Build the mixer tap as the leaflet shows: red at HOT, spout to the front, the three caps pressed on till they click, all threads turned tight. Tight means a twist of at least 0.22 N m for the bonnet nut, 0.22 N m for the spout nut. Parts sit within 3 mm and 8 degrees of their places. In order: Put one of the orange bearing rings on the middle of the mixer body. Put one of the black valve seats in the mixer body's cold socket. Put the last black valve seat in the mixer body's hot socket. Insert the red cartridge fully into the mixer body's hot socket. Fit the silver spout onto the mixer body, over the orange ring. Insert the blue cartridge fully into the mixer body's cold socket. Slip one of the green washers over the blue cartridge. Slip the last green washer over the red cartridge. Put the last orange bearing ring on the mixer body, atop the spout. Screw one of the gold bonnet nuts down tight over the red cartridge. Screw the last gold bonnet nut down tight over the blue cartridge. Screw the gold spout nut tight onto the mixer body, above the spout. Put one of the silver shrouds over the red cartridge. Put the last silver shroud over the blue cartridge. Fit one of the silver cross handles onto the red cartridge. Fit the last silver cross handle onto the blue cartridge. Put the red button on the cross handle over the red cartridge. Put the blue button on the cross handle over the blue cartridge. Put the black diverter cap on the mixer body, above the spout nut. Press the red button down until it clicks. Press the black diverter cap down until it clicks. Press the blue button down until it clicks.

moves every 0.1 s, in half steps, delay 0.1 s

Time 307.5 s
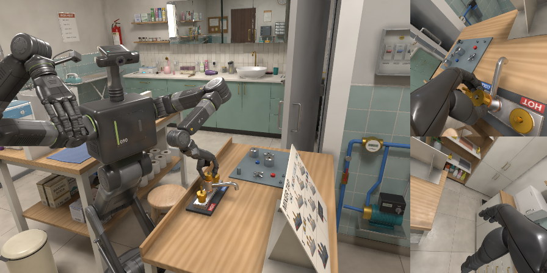C522 R408560424500600500572500431096t515488623i521606624m504606625r487607622l472604602e334565437 L497648507504600503410505456027t515473624i524432625m506431625r490460559l479460553e512569552

L502498504500574500500t502471489i498515496m500515495l500499498e510482538
L502500504500600500500t502474491i498514496m500513495r500499498l500499498
L502500504500616500500t501476492i498512497m501512496r500499498e526476588
L502500504500622500500t501478493i498511497m501511496l500499499
L502500504500624500500t501479493i499510497m500510497r500499499e528496629
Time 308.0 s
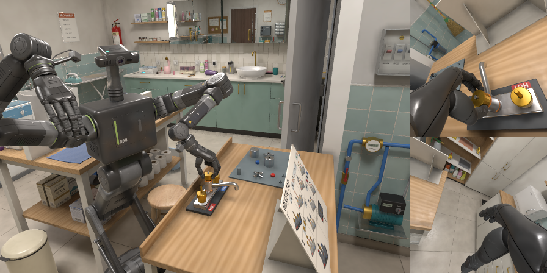C522 R408560425500600500572500431096t515488623i521606624m504606625r487607622l472604602e334565437 L497648507504600499407504537028t515474624i524432625m506431625r490459556l478458551e516565568

L501500503499624502500t501477493r500498499e530530649
L501500503499620502500t502472491i498513497m500512496
L503500502497614501500t502467487i498515495m500515494
L502500501498602499500t503466486i498516495m500516494
L502500501498582499500t503467487
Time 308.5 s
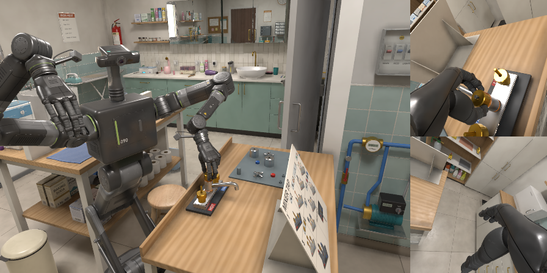C522 R409560425500600500572500431096t515488623i521606624m504606625r487607622l472604602e334565437 L498648507502600497465504593027t515473624i524432625m506431625r490457556l478458551e520570598

L502500501500564500500t502468487m500515494e490478526
L500500500499554502500
L500500500499550502500t502470489i497514496m500514495
L503498499500548500500t502472489m500513495e494484494
L503498499500548500500t503473490i497513496e506518506
